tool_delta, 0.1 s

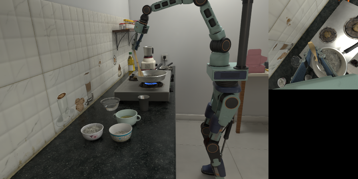R 0 114 1474, -36 91 20, 72 14 68, 20. Base. Camera 501, -2 29 96, 100 6 0

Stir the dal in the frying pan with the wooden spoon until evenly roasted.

R514516497494506492480 B500500500
